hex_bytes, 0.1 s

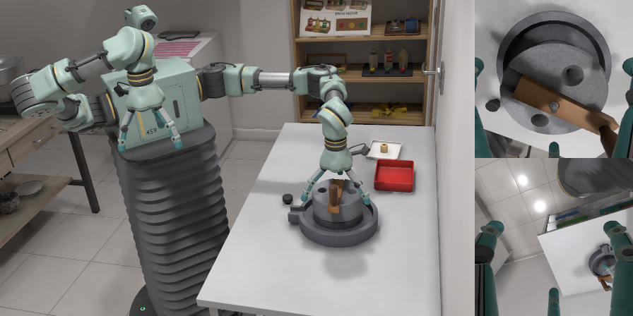R -276 560 1167, 0 100 0, 91 0 42, 142, tips 0 -82 147, 71 41 147, -71 41 147. L 191 839 1264, 0 100 0, 71 0 -71, 142, tips 0 99 136, 87 -50 135, -86 -49 136. Base. Camera 953, -6 48 88, 99 11 0

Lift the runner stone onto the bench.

8008008008008008000008008008008008008008008008008008008008008008000008007D18267E4816818829814826800800800
